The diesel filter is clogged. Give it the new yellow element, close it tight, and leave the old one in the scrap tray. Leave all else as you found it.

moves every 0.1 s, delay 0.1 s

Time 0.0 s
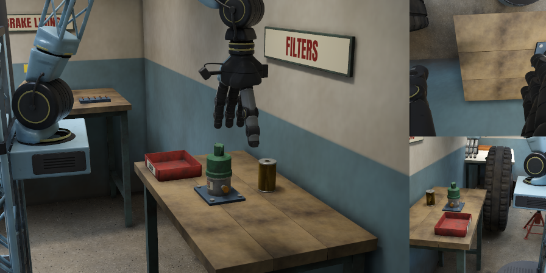C516 R520583549499600500475500597152t500408676i530590678m500590678r470590678e429461599

hold
R499502508500501500500t500503500i500497500m500497500r500497500
R497505520500503500500t500507500i500493500m500493500r500493500
R495509535500505500500t500510500i500490500m500490500r500490500
R494511545500507500500t500511499i500490499m500490499r500490499
R493513551500508500500t500509499i500490499m500490499r500490499
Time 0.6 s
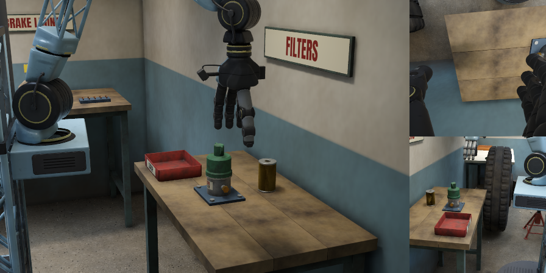C516 R519586559499600500480500598142t500416676i530581679m500581679r470581679e427460601

R492514554500509500500t500508500i500490500m500490500r500490500
R492513554500508500500t500507500i500489500m500489500r500489500
R493513553501508500500t500506500i500495500m500495500r500495500
R493514553501508500500t500507500i500495500m500495500r500495500
R493514553501508500500t500507499i500496500m500496500r500496500
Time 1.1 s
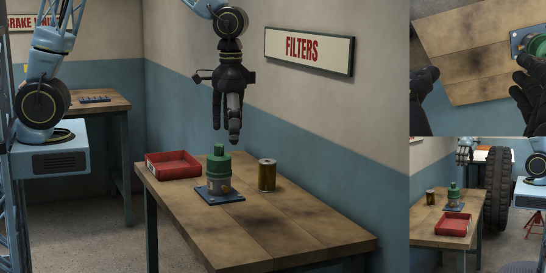C516 R515593585500600500495500600117t500427676i530568678m500568678r470568678e422459607

R492513554501508500500t500499500i500497500m500497500r500497500
R493513553501508500500t500509501i500492500m500492500r500492500
R493513553501508500500t500499500i500499500m500499500r500499500
R493514553501508500500t500504499
R492514553501508500500t500506499i500498500m500498500r500498500
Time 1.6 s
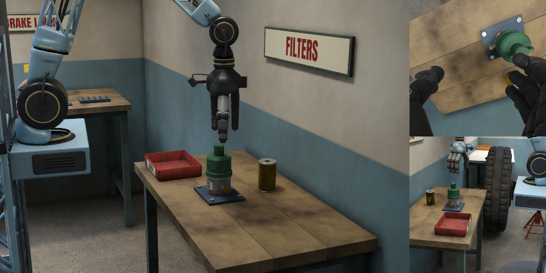C516 R512600613500600500510500600106t500433677i530562678m500562678r470562678e421458614

R493513552500508500500t500502499i500501500m500501500r500501500e504503519
R494511544500507501500
R495508534501505500500t500498500
R497505519501503500500
hold
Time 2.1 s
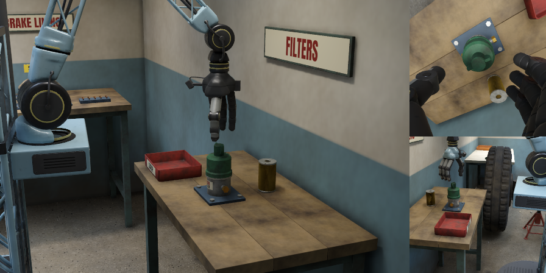C516 R509606635499600500521500598105t500435676i530563678m500563678r470563678e423460622

R500500502
hold
R500500500t500502500i500499500m500499500r500499500
R501507498t500505500i500496500m500496500r500496500
R502517495t500506500i500495500m500495500r500495500
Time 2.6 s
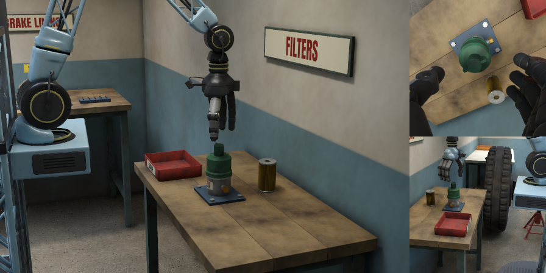C516 R509606636499600500522500598105t500435676i530563678m500563678r470563678e423460622

R502528495i500495500m500495500r500495500
R501535497i500495500m500495500r500495500
R500538499i500495500m500495500r500495500
R500539500t500502500i500495500m500495500r500495500
R500535500t500503500i500495500m500495500r500495500
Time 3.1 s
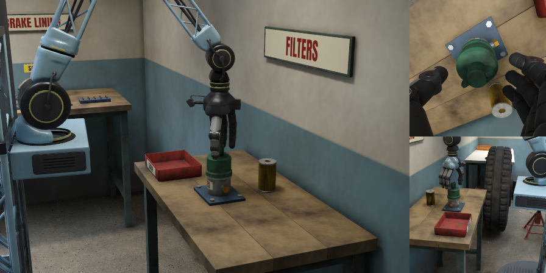C516 R509622635499600500522500598093t500440676i530555678m500556678r470556678e433464625

R500527500t500504500i500495500m500495500r500495500
R499516500t500504500i500495500m500495500r500495500
R499507500t500504500i500495500m500495500r500495500
R500501500t500505500i500495500m500495500r500495500
Rt500505500i500495500m500495500r500495500
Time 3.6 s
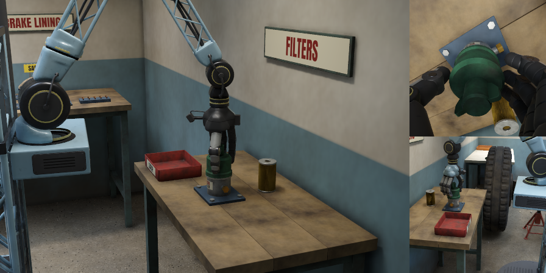C516 R509632635499600500522500598081t500444676i530549678m500549678r470549678e442469628

Rt500505500i500495500m500495500r500495500
Rt500505500i500495500m500499500r500495500
Rt500505500i500495500m500501500r500495500
Rt500500501i500495500r500495500
Rt500499500i500495500r500495500
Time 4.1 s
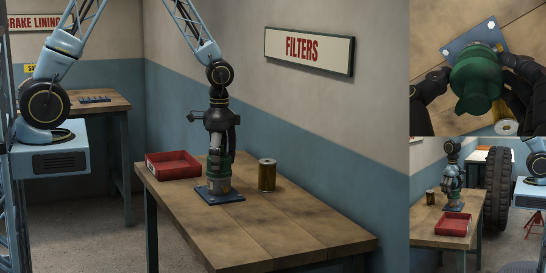C516 R509632635499600500522500598074t500449676i530542678m500547678r470542678e442468627

Rt500499500i500495500r500495500
Ri500495500r500495500
Ri500495500r500495500
Ri500499500r500495500
Rt500501500i500499500r500499500
Rt500512499i500494499m500494500r500495499
Rt500523496i500488497m500488498r500490497
Rt500529494i500485496m500485498r500486496
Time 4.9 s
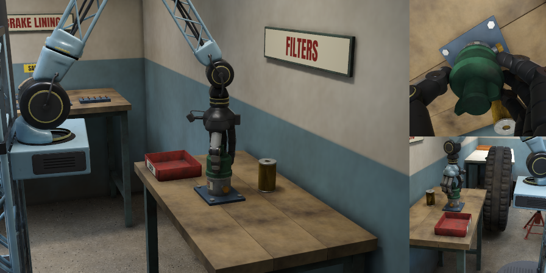C516 R509632635499600500522500598073t500450676i530536678m500546678r470535678e442468627

Ri500485496
Rt500529494i500483497m500484498r500485497
R500499500500496500500
R500499500500491500500
R500500500500481500500i500484496
R500500500500471500500e501499493
R500499500500461499500
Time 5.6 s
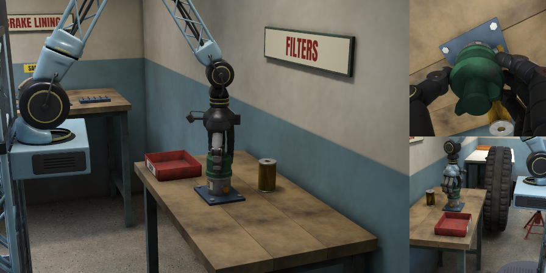C516 R509632635499600501510500600070t500451676i530534678m500545678r470533678e442468626

R500499500500455499500
R500500500500455500500
R501500500499460500500
R501500500500473500500
R501500500500488499500
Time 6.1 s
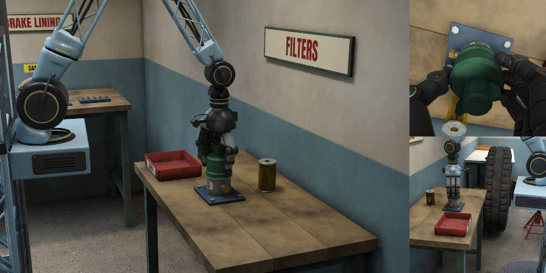C516 R509632635499600500442499581070t500451676i530534678m500545678r470533678e443468619

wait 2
R501499500t500519497i500490498m500490499r500490498
Rt500504500i500497500m500498500r500498500
Rt500499500i500501500m500501500r500501500
hold
R501499500t500499500i500501500m500501500r500501500
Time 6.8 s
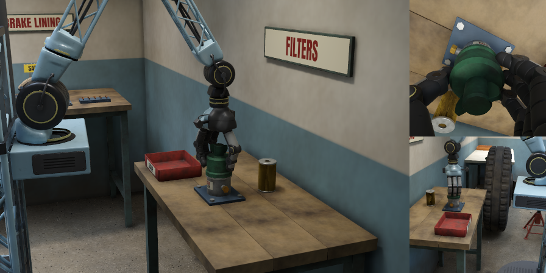C516 R509632635499600501433499574074t500450676i530536679m500547678r470535678e443468618

R501497500
R500490500t500497500i500503500m500503500r500503500
R498482499500501500500t500492500i500510500m500507500r500511500
R491475496t500489500i500518499m500511500r500518499
R484473493t500488500i500520499m500511500r500520500
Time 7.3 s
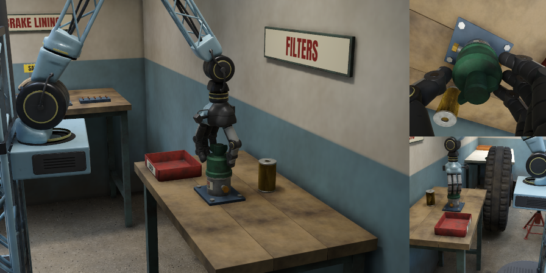C516 R509627635500600500433500575083t500445676i530542679m500551678r470541679e440466617

R478479497t500491500m500509500r500515500
R477488505t500495500m500504500
R489496513t500499500
R504498518t500501500m500499500
R515500519500502501500t500502500
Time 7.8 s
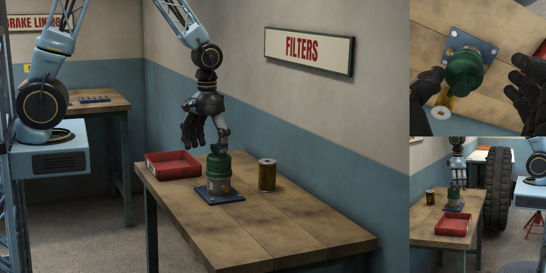C516 R501619636500600500434500575102t500436676i530560678m500561678r470559678e428461616

R518500521500505501500t500502500
R515500527500507500500
R509499534500507500500
R496500536500507500500t500502500e499502518
R484500531501508500500e491498515
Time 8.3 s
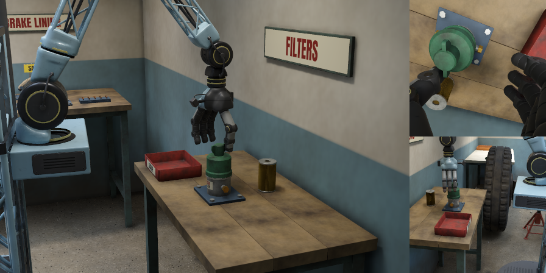C516 R508619650499600500441499581100t500437676i530560678m500560678r470559678e434464621

R473499517501508499500
R469499503500508499500t500503500
R473500487500509500500t500503500
R481500476500509501500
R496500468501509501500
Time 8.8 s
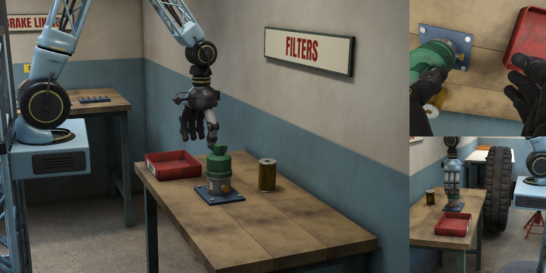C516 R495619654500600500454500589097t500440676i530560678m500560678r470559678e427461625

R510500468501508500500
R524500474500508500500t500498500
R534500484499508501500
R539500500499509501500t500497500
R537500514500508500500t500497500
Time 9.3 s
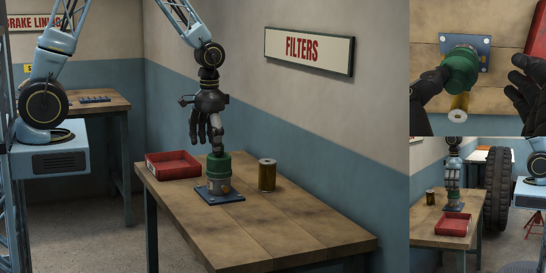C516 R504619641499600500467499594096t500441676i530560678m500560678r470559678e429462621

R527499527500508499500t500497500
R515499534500508499500
R500499535500508499500
R487500530500508500500
R475499518500508500500t500502500
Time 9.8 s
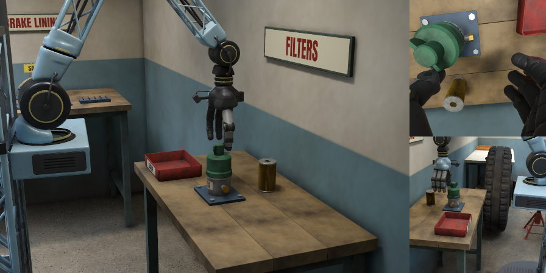C516 R513619655499600500482500598101t500436676i530560678m500560678r470559678e437466628

R470499505501508500500
R472499489501508500500t500503500
R479500476500508500500
R493500468500509500500t500501500
R507500466500509500500
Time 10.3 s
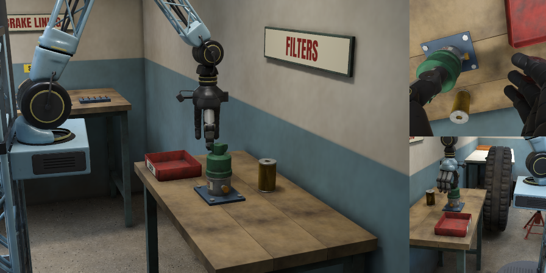C516 R501618653500600500496500600098t500439676i530560678m500560678r470559678e429462627

R523500470500509501500
R533500479500508501500t500498500
R539500495500508500500e523511509
R538500509500508500500t500498500
R529500523499508499500
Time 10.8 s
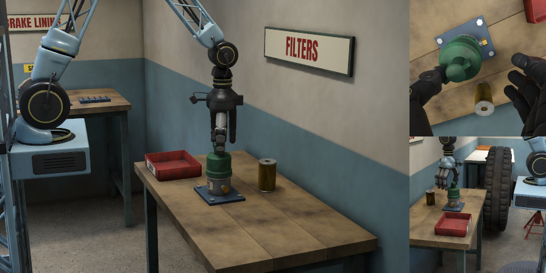C516 R514618643499600501512499599099t500438676i530560678m500560678r470559678e434464625

R518500530499508499500
R504499529500507499500
R496499523501505500500
R494500512501503500500
R497500504t500502500
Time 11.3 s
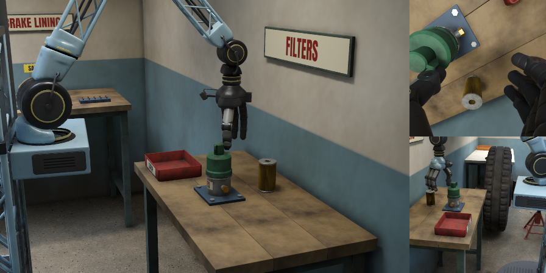C516 R519618655499600500523500597100t500437676i530560678m500560678r470559678e439468632

R499500501
R500500500500500500500t500502500
R499500501t500502500
R493500505500502500500t500502500
R486499509500505500500
R477499505500507500500
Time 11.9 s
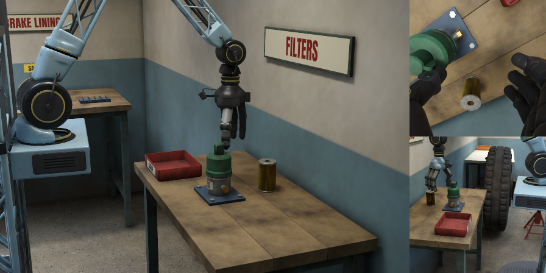C516 R518618656499600500524500597099t500438676i530560678m500560678r470559678e438468633

R473499495500508500500
R475500480500508500500
R484500470500509500500
R499500465500509501500t500498500
R513500465500508501500
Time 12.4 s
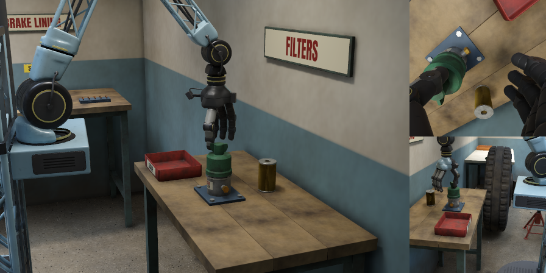C516 R507618652500600500537500593096t500441676i530560678m500560678r470559678e431464630

R527500472500508500500t500497500
R535500483500508500500t500497500
R538500500500508500500t500497500
R535500513499508500500
R524500525499508500500
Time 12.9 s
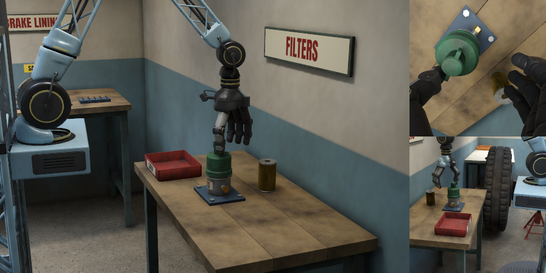C516 R520618641499600501551500586100t500437676i530560678m500560678r470559678e438467629

R511499531500508499500e505508520
R496499530500508499500t500503500
R483499525500508499500
R473500512500508500500t500504500
R469500498501509500500
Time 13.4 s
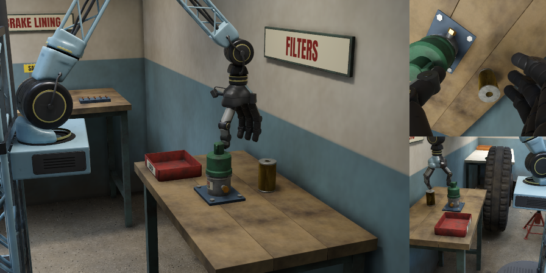C516 R524618654499600500562501578100t500437676i530560678m500560678r470559678e440470637

R472499482501509500500
R480499471500508500500
R495500464500508500500
R509500462500508501500t500498500
R523500468500509501500
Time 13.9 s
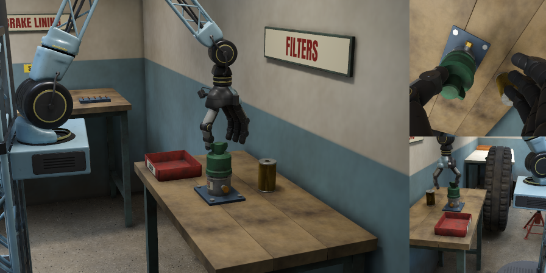C516 R513618645500600500573500568096t500441676i530560678m500560678r470559678e433465632

R533500479500508500500t500497500
R537500495500508500500
R535500508499508500500
R526500522499508500500
R513500530500508499500
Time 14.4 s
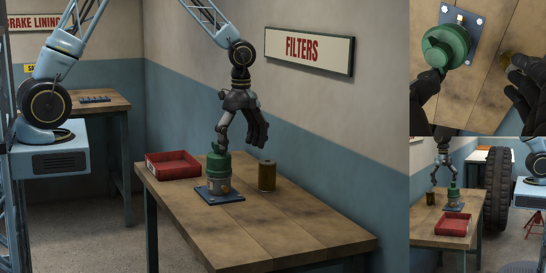C516 R527618637499600501583501556101t500436676i530560678m500560678r470559678e442470633

R497499530500508499500t500503500e494502517
R484499525500508499500e486496514
R472499514500508500500t500503500e480491506
R467499500501509500500
R470500483501509500500
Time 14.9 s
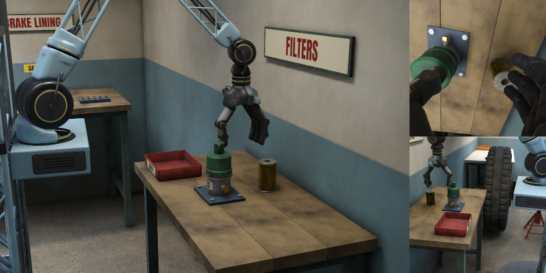C516 R525618650499600500590501544097t500439676i530560678m500560678r470559678e440470640

R478500472500508500500
R489500469500507501500t500498500
R497499473500505500500t500497500
R494500482500503500500
R487500489t500497500
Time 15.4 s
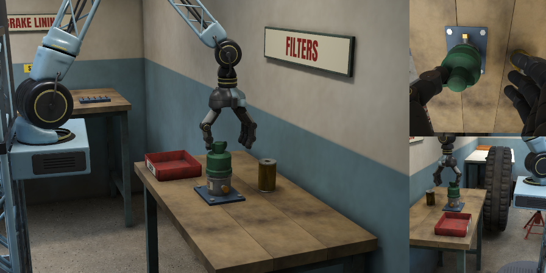C516 R516617638500600501595500531097t500440676i530560678m500560678r470559678e434466634

R483500494
R484500495t500499500
R490501497t500501500
Rt500501500
hold
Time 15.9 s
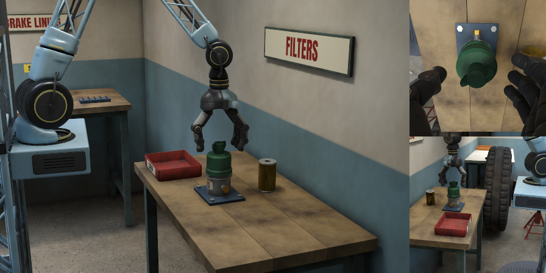C516 R509617635500600501595500530099t500438676i530560678m500560678r470559678e429464631

R500501500
R499503500t500502500i500497500r500499499
R500513500t500505500i500494500m500496499r500496499
R500525500m500496500r500496500
R500530499i500494500m500495500r500494500
